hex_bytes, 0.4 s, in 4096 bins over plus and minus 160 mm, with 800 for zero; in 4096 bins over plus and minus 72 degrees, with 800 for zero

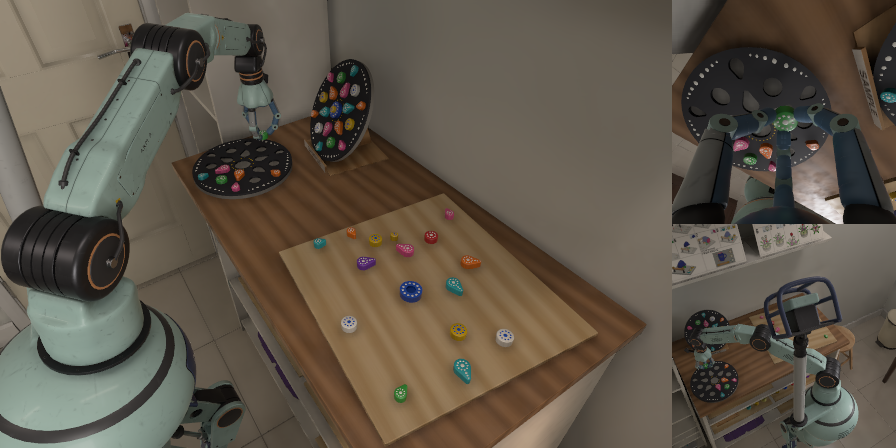R -238 637 1127, 0 100 0, 77 0 -64, 23, tips 0 -19 146, 19 10 146, -16 9 146. Base. Camera 721, -3 66 75, 100 5 0

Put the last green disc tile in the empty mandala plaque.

800800800800800800F1380080080080080080080380F80080099B7FF
